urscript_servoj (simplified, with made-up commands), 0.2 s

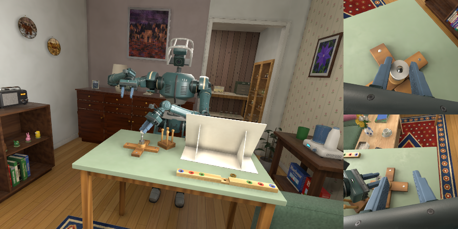R joints 73 79 -57 133 -113 65 43, 465 -267 1093, 74 20 -64, 25 -97 -1, 44. L joints 50 4 -60 88 -150 66 21, 534 -128 905, 51 -50 -70, -71 -71 -1, 32. Torso joints 386. Base. Camera 1493 161 1264, -96 -12 -24, -15 99 9
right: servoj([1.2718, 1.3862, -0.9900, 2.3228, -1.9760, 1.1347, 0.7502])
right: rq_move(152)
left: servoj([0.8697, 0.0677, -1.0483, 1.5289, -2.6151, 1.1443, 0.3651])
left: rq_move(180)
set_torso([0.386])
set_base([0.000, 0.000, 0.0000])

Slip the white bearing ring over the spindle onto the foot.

left: servoj([0.8524, 0.0592, -1.0606, 1.5072, -2.6378, 1.1092, 0.3673])
left: rq_move(255)
